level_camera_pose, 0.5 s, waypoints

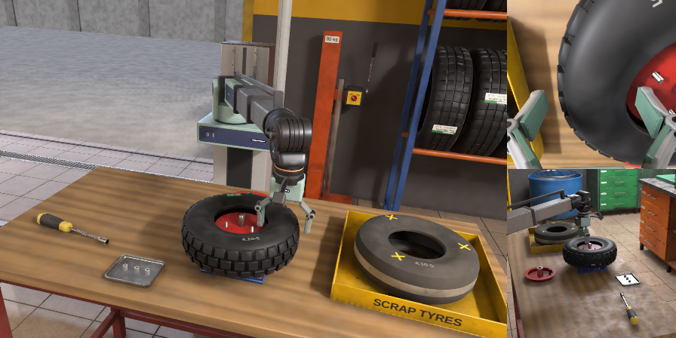R 95 475 781, 0 100 0, -97 0 23, 96. Base. Camera 586, 2 39 92, 100 -5 0
R524619445500600500403500523096 B500500500

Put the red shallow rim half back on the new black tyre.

R524603445500600500403500523096
